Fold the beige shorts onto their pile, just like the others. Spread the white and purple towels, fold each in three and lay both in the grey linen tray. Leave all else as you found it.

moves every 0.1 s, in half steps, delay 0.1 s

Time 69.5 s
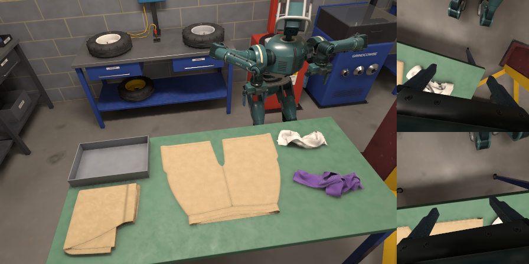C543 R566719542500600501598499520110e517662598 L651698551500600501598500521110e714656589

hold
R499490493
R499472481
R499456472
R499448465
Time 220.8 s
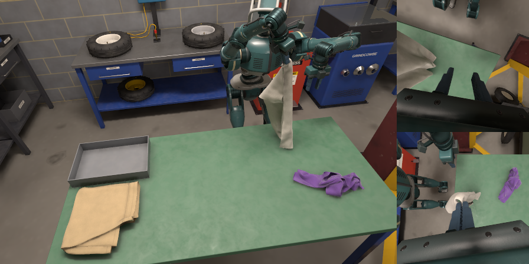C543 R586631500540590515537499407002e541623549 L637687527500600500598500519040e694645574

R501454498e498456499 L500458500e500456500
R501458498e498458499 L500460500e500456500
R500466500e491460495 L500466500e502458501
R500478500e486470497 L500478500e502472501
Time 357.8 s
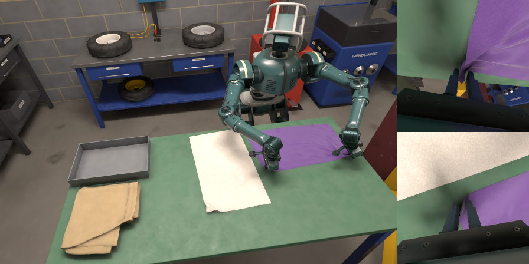C543 R570748446506598519488482598017e524701496 L682747463544587522481486597018e690679515

R500500496493500501500 L501500498494496503500
R500500496493498501503 L502500496494496503504
R500500496496498500500 L502500496492496502500
R500500496496500500504 L500500496492498502503
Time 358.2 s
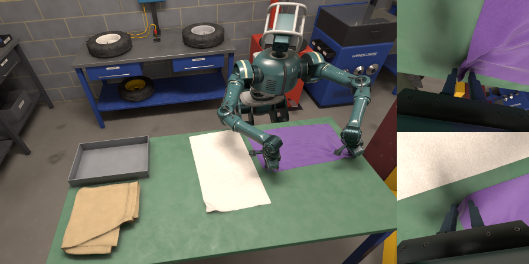C543 R570748445506599515488486598024e522701497 L682747462542589518478491597025e692679516

R500500496493500501500 L501500494492498502500
R502500496493500501503 L503500495492496502504
R500500496495500502500 L503500495492496502500
R500500496495500502504 L501500494492496502504
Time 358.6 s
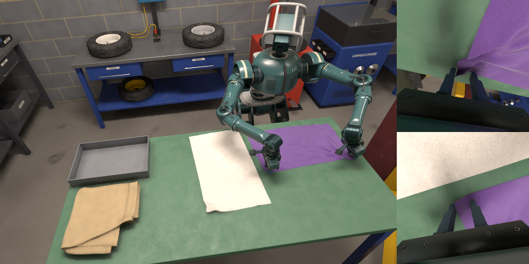C543 R571748444505599510488491599031e521701497 L683747461540591514476496597032e694678517

R501500494493500501500 L501500494492496502500
R501500494494500499500 L503500495492496502500
R501500494496500500500 L503502495494496503500
R500500491496500500500 L504502493495498504500
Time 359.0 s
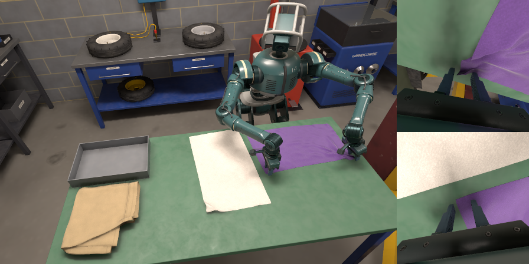C543 R571748443505600506488495599035e521701498 L683747460538592509473502596036e696678518

R501500487 L507502488
R502500480500500500503 L512500482498500499503
R503502474 L514500475
R502502471 L515502472500500500500
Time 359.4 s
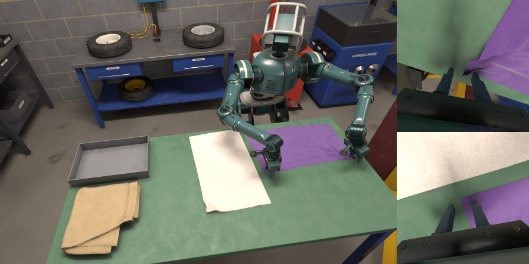C543 R571748439505600504488496599038e522701497 L685747456537593508472503596039e696678518

R500502470 L515502472
R499500472 L514502474
R499500477 L513500477
R501500482 L511500481
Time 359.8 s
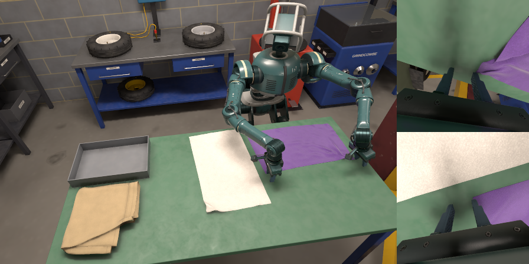C543 R571748433505600505488496599038e528699495 L688748450537593508472503596039e692681516

R502498488 L506498485
R500496491 L504496489
R499492493 L503492490
R501488494 L502488492
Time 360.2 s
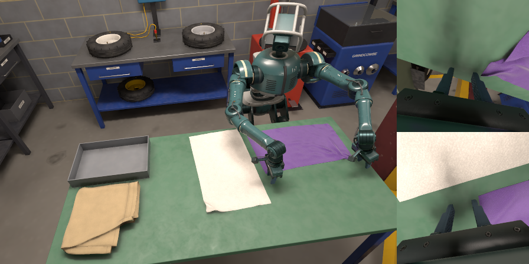C543 R571748430505600504488496599038e532698494 L690747447537593508472503596039e688682514

R503484495 L502484492
R502480496 L502482492
R500478496 L501480494
R500478496 L502478496
